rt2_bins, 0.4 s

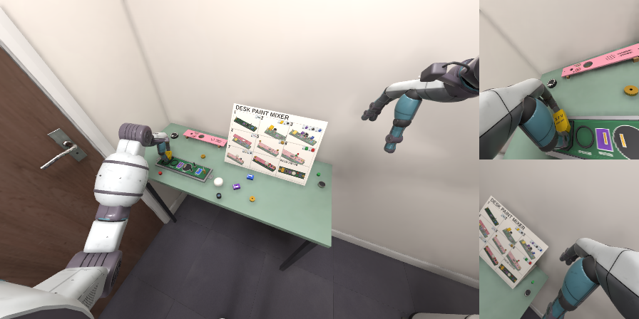R 616 -318 371, 0 0 -100, 100 0 0, 119, tips 21 -14 152, 30 130 154, 6 130 155. L 712 482 46, 0 1 -100, -96 -29 0, 29, tips 22 -24 153, 22 -92 154, 9 -54 91. Base. Head 9 48. Camera 192 12 646, 67 11 -74, 16 -99 0

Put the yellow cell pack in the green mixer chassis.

0 128 128 128 128 128 128 0 128 128 128 128 128 128 128 128 128 128 128 146 128 128 124 227 128 122 127 128 133 127 128 128 125 128 128 128 128 128
